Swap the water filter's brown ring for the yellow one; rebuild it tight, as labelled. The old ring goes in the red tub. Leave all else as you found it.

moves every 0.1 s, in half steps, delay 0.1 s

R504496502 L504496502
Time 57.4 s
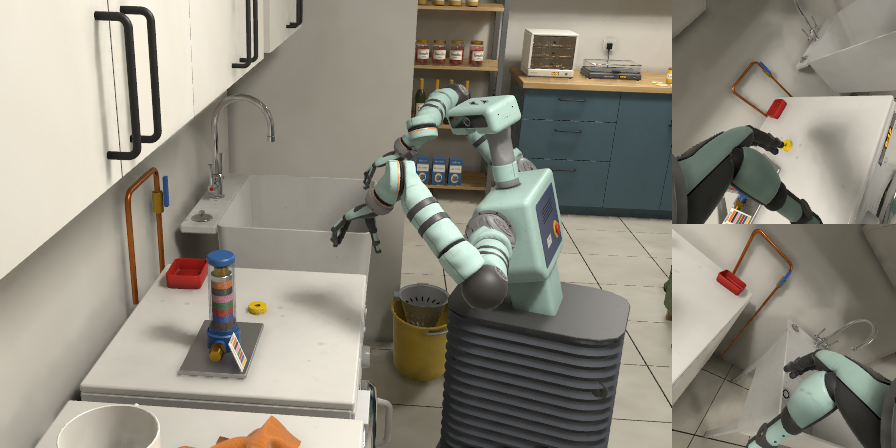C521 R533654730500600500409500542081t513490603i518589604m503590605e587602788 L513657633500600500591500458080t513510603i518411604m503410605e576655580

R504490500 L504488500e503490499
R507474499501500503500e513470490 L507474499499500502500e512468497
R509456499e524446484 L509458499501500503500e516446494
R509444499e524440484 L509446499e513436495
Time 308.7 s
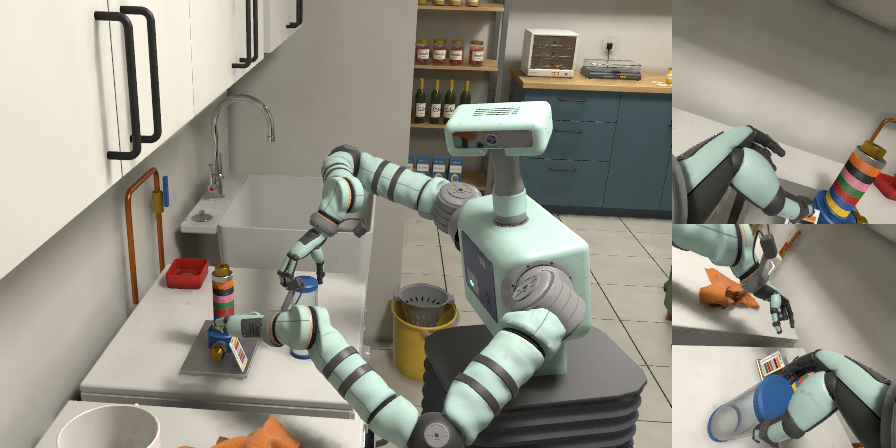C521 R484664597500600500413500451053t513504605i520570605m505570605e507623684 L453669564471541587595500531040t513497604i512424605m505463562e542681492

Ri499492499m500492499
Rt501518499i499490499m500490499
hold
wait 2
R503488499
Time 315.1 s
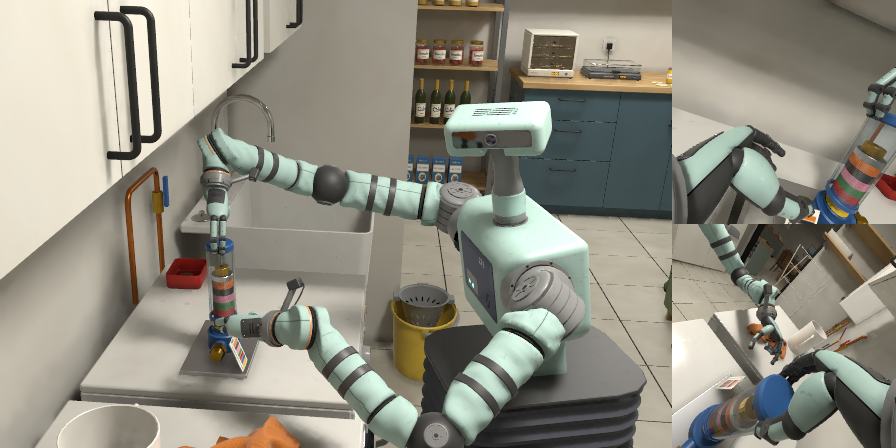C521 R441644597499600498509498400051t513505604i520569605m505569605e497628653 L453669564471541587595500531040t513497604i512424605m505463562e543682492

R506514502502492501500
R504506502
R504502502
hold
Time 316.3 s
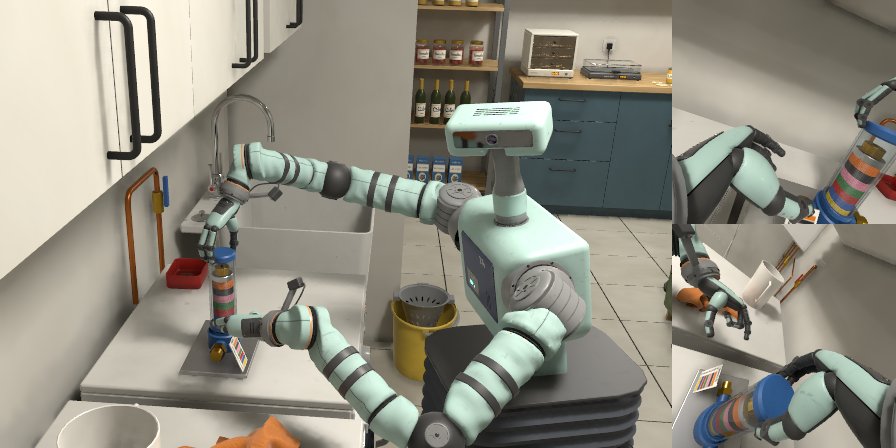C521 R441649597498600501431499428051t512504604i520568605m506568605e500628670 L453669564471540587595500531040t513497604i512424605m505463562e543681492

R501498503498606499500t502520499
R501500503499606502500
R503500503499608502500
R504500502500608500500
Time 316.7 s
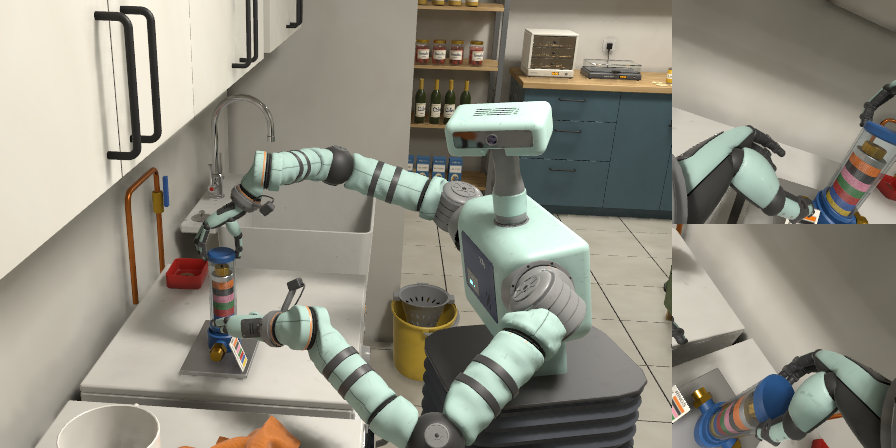C521 R441649598499600501400499500051t511504604i520568605m506568605e500617663 L453669564471540587595500531040t513497604i512424605m505463562e542681492

R504500502500608500500
R504500502500608500500t503519499m499491498
R506502502500600500500t503514500i499493500m499493499
R506500502500562500500t501505500i500498500m500498500
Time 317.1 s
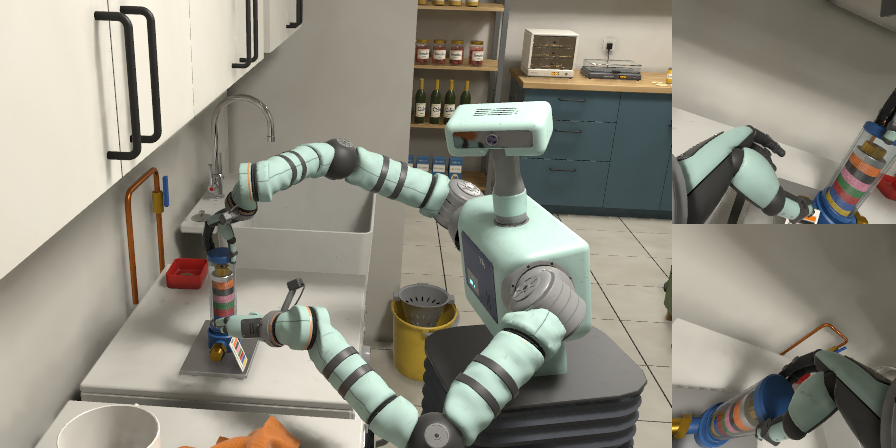C521 R441649598501600502439499579051t512504605i520568605m505568605e503608636 L453669564471540587595500531040t513497604i512424605m505463562e542682492

R504500500500518500500t499500500i500501500m501501500
R502502501500460500500t499499500i500501500m501501500
R502500501500414500500t500498500i500501500m500501500
R502496501498394499500t500497500i500502500m500502500
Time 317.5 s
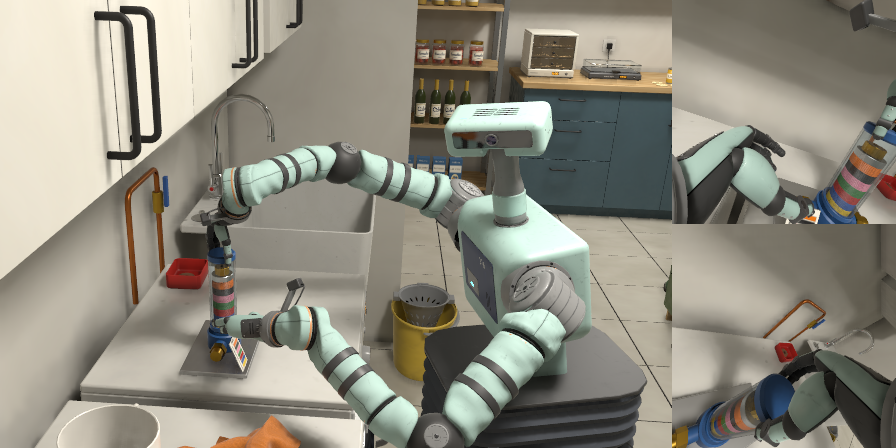C521 R441649598501600503443498582055t512503604i520570605m506571605e503608636 L453669563471540587595500531040t513497604i512424605m505463562e542682492

R502496501496392498500t500495500i500506500m500506500
R503496499496390498500t501497500i500506500m500506500
R503496499498390499500t501500500
R502496501498392499500t501502500
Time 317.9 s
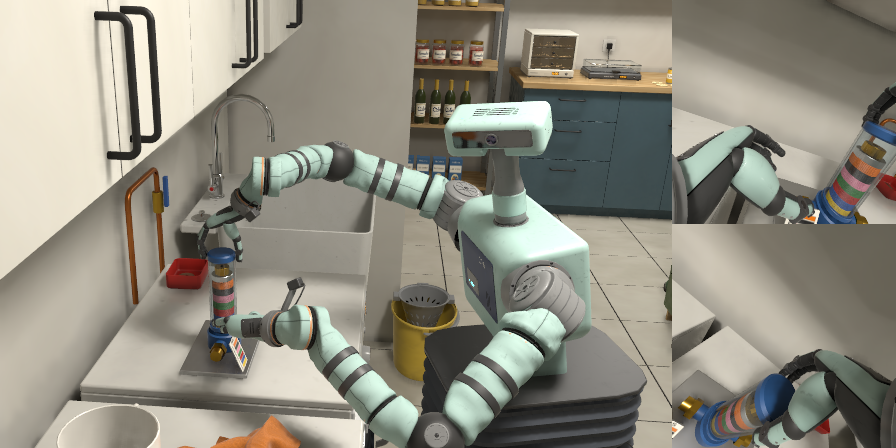C521 R441649598500600502400500504065t512499604i520576606m506576605e500619664 L453669564471540587595500531040t513497604i512424605m505463562e543681492

R502498501498392499500
R502498501498392499500
R502498501499390497500t500501500
R503498499499390497500
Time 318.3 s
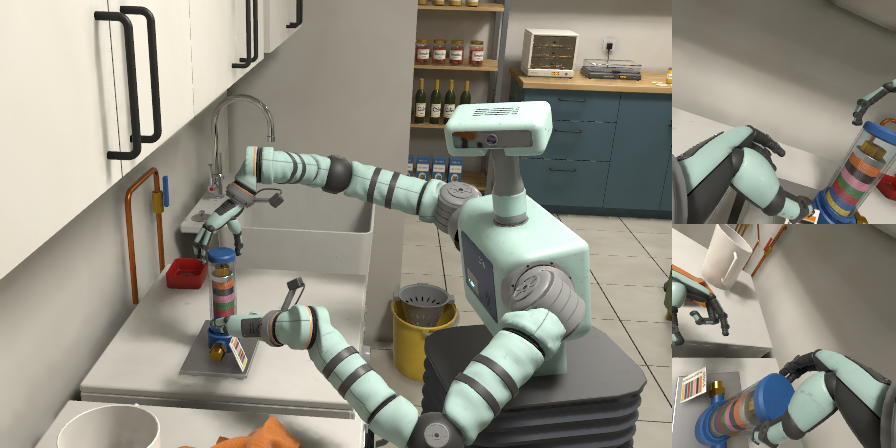C521 R441649598499600501429501429064t512501604i520577605m506577605e500629669 L453669564471541587595500531040t513497604i512424605m505463562e543681492

R503498497499392497500t500503500i500498500m500497500
R505498498498398499500t500505500i500496500m500495500
R505498498500404500500t500505500i500496500m500495500
R504498500500436500500t500505500i500495500m500495500
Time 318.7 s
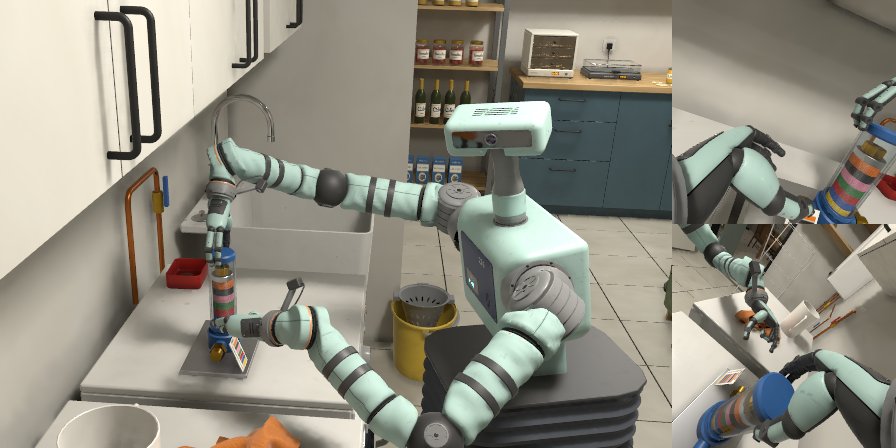C521 R442649598500600500492500400059t513503604i520575605m506575605e497631659 L453669564471541587595500531040t513497604i512424605m505463562e543681492

Rt500499500i500495500m500495500
R504496502502530501500i500495500m500495500
R503496503504578502500i500499500m500495500
R505498504501602503500t500503500m500499500
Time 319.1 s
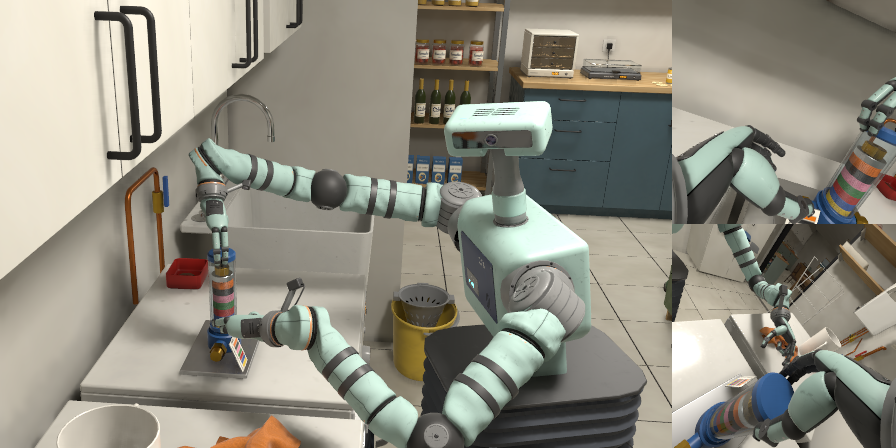C521 R441649597501600501503501400054t512502604i521569605m506569605e497631658 L453669563471540587595500531040t513497604i512424605m505463562e543682492

R503498503499608502500t501510500i499497500m500497499
R503498503497610501500t502517499i499493499m500493498
R502498501499610502500t502519499i499490499m499490498
R502498501500608500500m499489498
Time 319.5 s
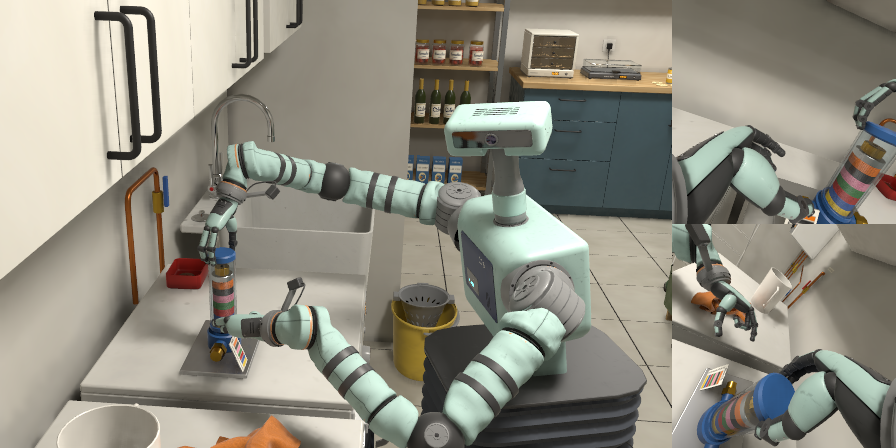C521 R442649598500600501437501422052t512505604i520570605m506570605e500629669 L453669564471541587595500531040t513497604i512424605m505463562e543681492

R502496501497608501500t502519499i499490499m499488498
R502498501499608502500
R504498502500608500500
R504498500502610501500
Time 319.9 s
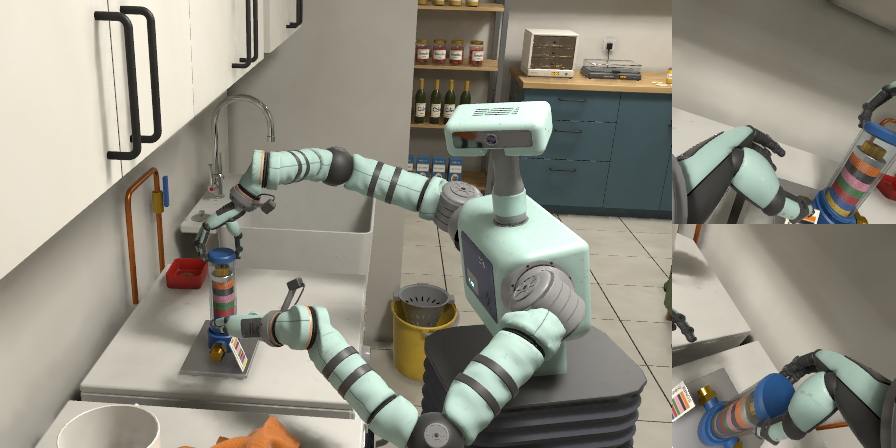C521 R441650598501600500400501503051t512505604i520569605m505569605e501616661 L453669564471541587595500531040t513497604i512424605m505463562e543681492

R504498500502610501500
R504498500501608503500
R506500500502606501500t502517499i499491499m500490498
R506498500502578501500t501508500i500496500m500495499
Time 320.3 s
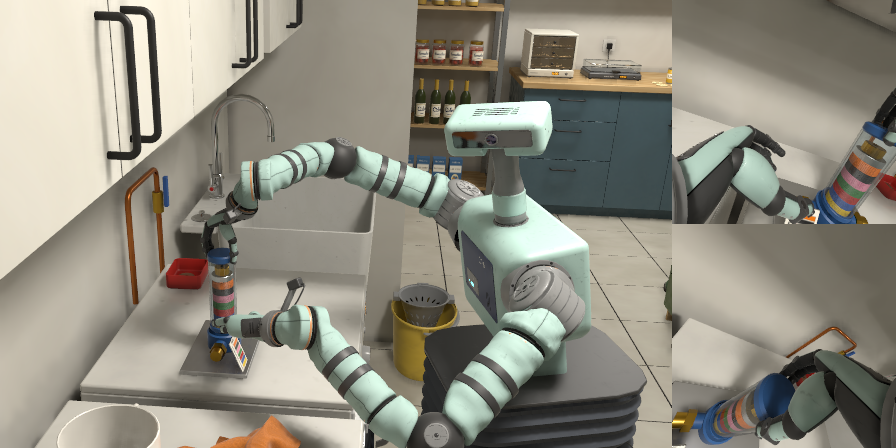C521 R441650598501600499427501568051t512505604i520569605m505569605e502609645 L453669564471541587595500531040t513497604i512424605m505463562e542682492

R504498500501534503500t499500500i500501500m499500500
R503498499501478503500t500499500m500501500
R502498501500426500500t501498500i500501500m500501500
R504498502500398500500t500497500i500501500m501501500
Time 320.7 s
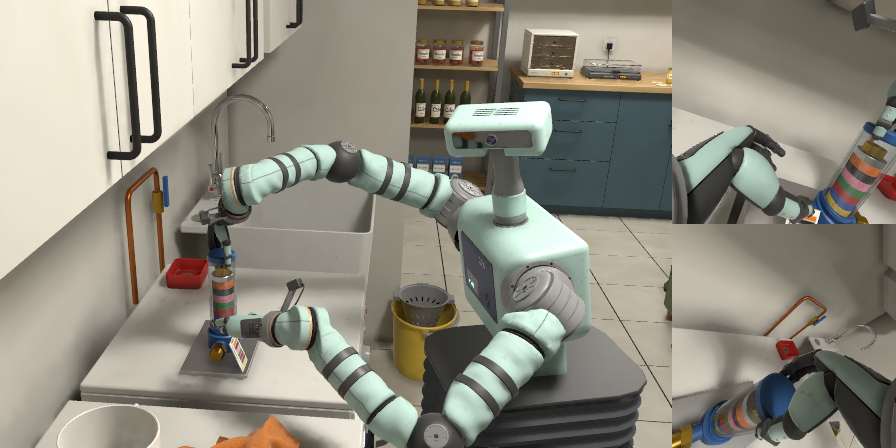C521 R442650598500600500447500585054t512504604i520571605m504571605e503608636 L453669563471540587595500531040t513497604i512424605m505463562e542682492

R502496501499392502500t500496500i500503500m500503500
R502496501499392502500i500506500m500506500
R502496501500392500500t501499500m500505500
R502496501498392499500i500503500
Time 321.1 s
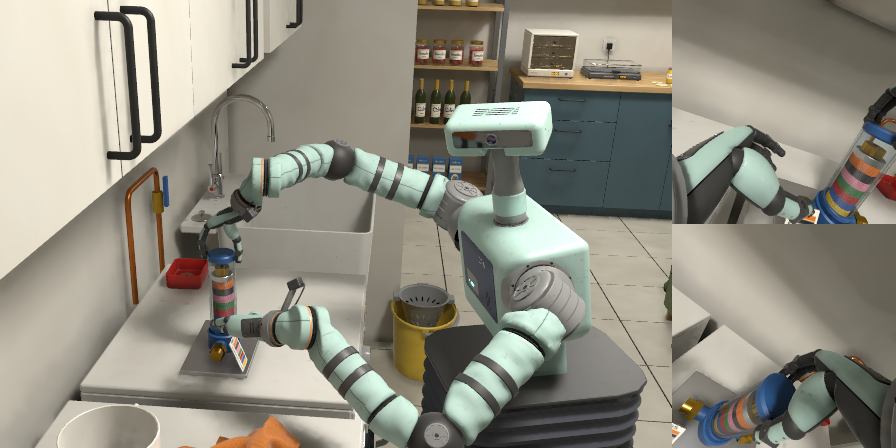C521 R442650598500600501401500510063t512501605i520576605m505576605e500617663 L453669564471540587595500531040t513497604i512424605m505463562e543681492

R502498501498392499500
R501498503500392500500m501500500
R500500500501392498500
R501500498501390498500
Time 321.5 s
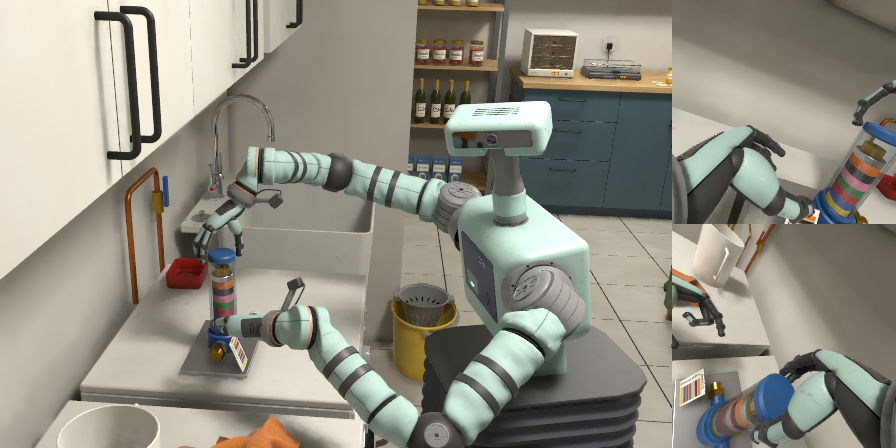C521 R442649598500600501425501434064t513501605i520578605m505578605e500628670 L453669564471541587595500531040t513497604i512424605m505463562e543681492

R503500499498390499500t500501500i500499500m500499500
R504500500498396499500t500505500i500495500m500495500
R505498498500402500500
R505498498501424503500t500505500i500495500m500495500
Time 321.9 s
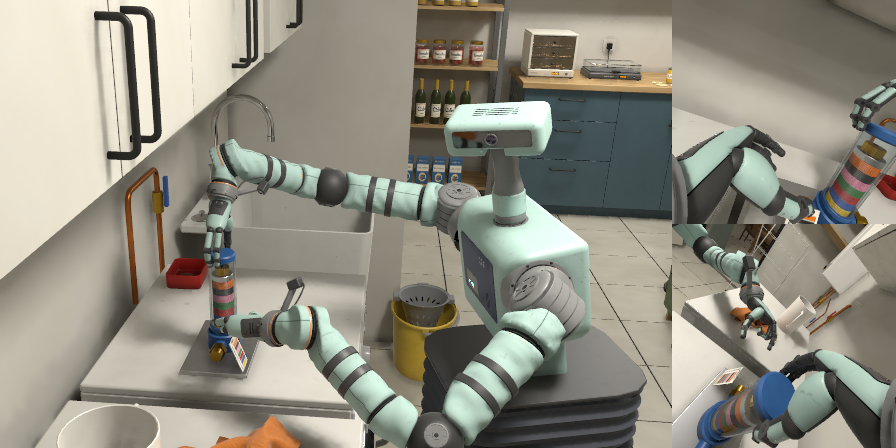C521 R441650598501600500496500400059t513503605i520575605m506575605e497630655 L453669564471541587595500531040t513497604i512424605m505463562e543682492

R507498499501464503500t500501500i500495500m500495500
Rt499500500i500495500m500495500
Ri500495500m500495500
Rt499503500i500499500m500499500
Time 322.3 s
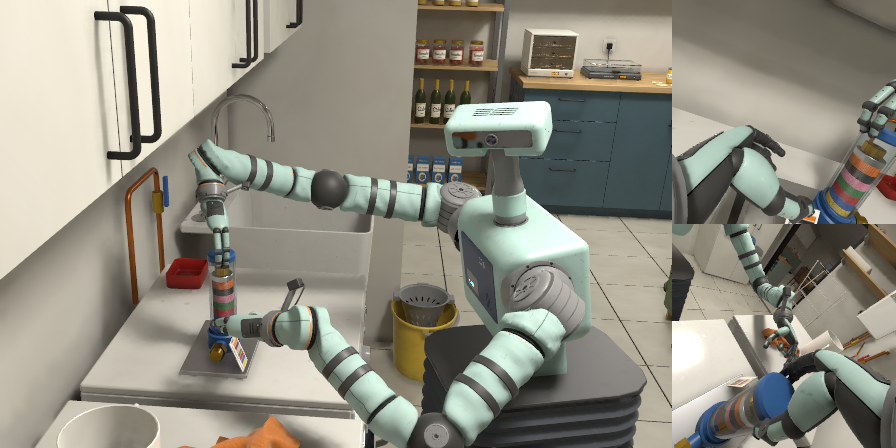C521 R442650597500600500521500402054t513503604i520570605m506570605e497629649 L453669564471540587595500531040t513497604i512424605m505463562e543682492

Rt500511500i499496500m500496499
Rt500518499i499493499m500493498
Rt500520498i499491499m500492498
Rt500520498i499490499m499491498
hold
R504498502
hold
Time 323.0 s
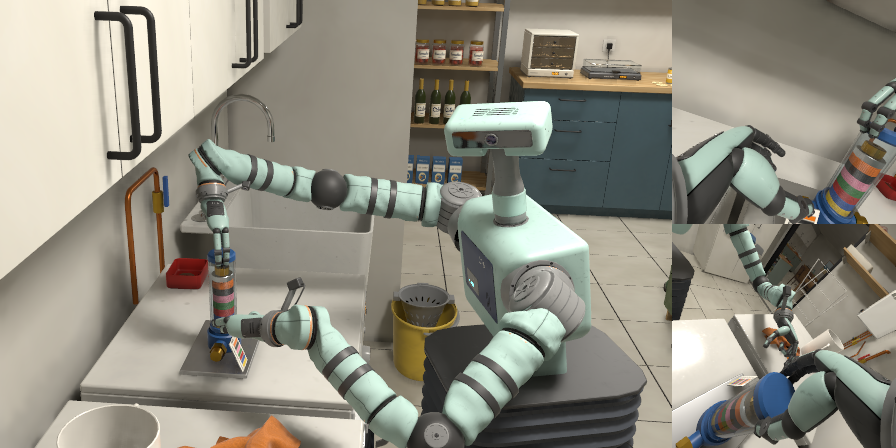C521 R442650597500600500520500402051t513505604i520569605m505569605e497629649 L453669564471540587595500531040t513497604i512424605m505463562e543681492

hold
R503496503500546500500
R501496503500592500500
R502496505500606500500
R503496503499608502500
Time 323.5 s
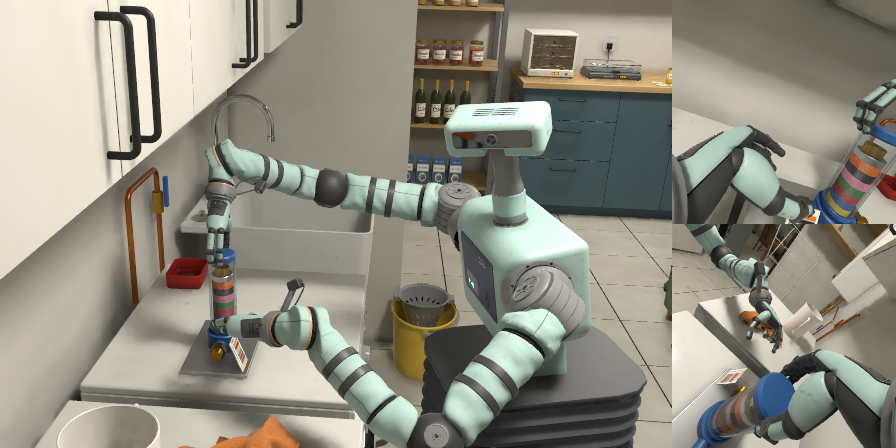C521 R442650598500600501477501403051t513505604i520569605m505569605e497631660 L453669564471540587595500531040t513497604i512424605m505463562e543682492

R504496502499608502500
R504496502497608501500
R503496503498608499500
R503496503500608500500
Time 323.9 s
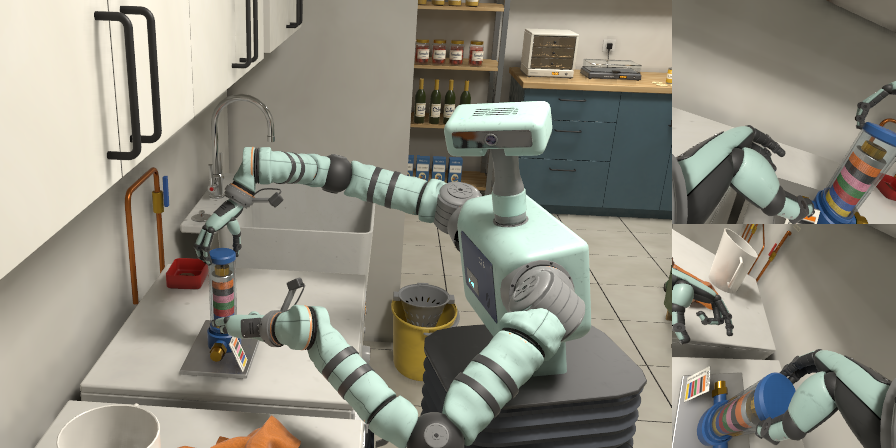C521 R442650598501600500413501451051t512506604i520569605m505570605e501626671 L453669564471540587595500531040t513497604i512424605m505463562e543681492

R504496502500606500500
R504496502500608500500t503519498
R504498502502608501500
R506498502502608501500
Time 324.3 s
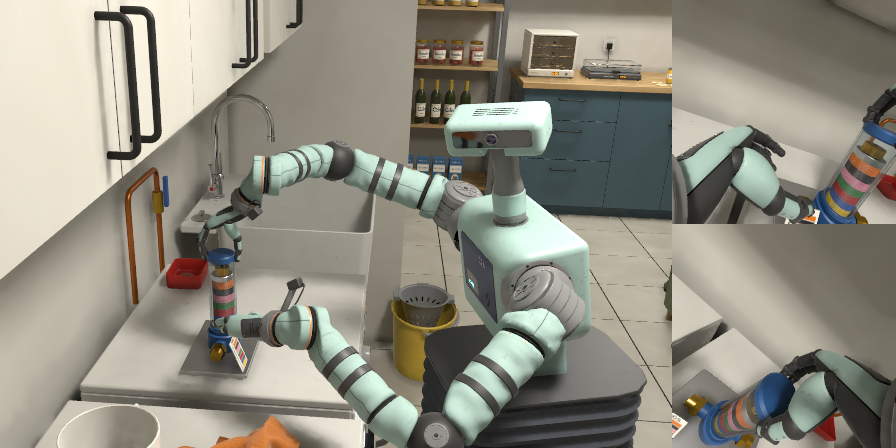C521 R442650598501600499408501539051t513506604i520569605m505570605e501612655 L453669564471541587595500531040t513497604i512424605m505463562e543681492

R506498502503608499500
R504498502503602499500t501514499i499492499m500493499
R504496500502566501500t500505500i500497500m500498500
R504496500502518501500t499500500i500501500m500501500
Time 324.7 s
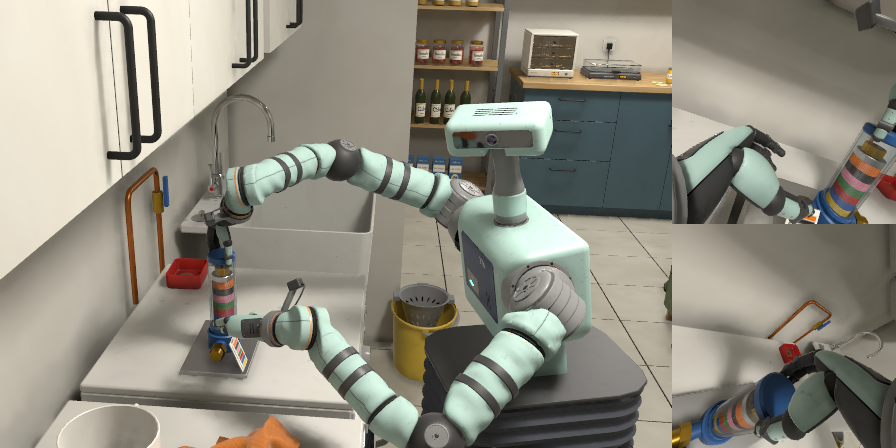C521 R442650598500600500451500587052t513506604i520570605m505570605e503608637 L453669563471540587595500531040t513497604i512424605m505463562e543682492

R504498502500460500500t501499500i500501500m500501500
R503498503498414499500t501498500i500502500m500501500
R503496503498394499500t500497500i500502500m500502500
R502496501500392500500t500495500i500506500m500506500
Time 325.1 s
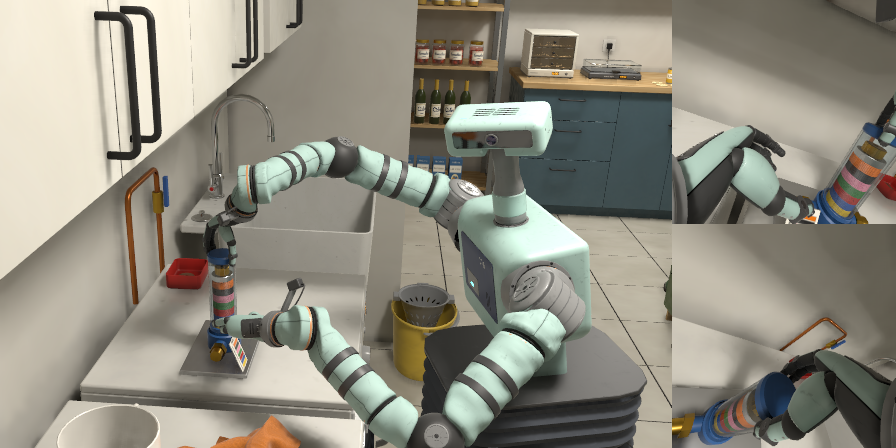C521 R442650598501600500421501562056t513504604i520573605m505572605e502608644 L453669564471540587595500531040t513497604i512424605m505463562e543681492

R500496500499392502500t500497500i500505500
R500496500500392500500t499499500
R502498501500390500500
R502498501498390499500m501500500
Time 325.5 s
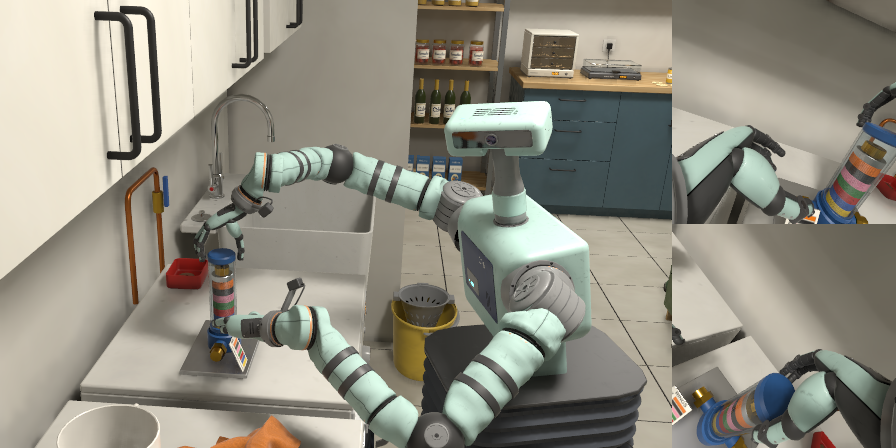C521 R442650598500600501401500483064t513500604i520577605m505577605e501618665 L453669564471540587595500531040t513497604i512424605m505463562e543681492

R502498501498392499500t500501500
R502500501499392497500
R503500499501392498500
R503500497500392500500t500504500i500496500m500497500
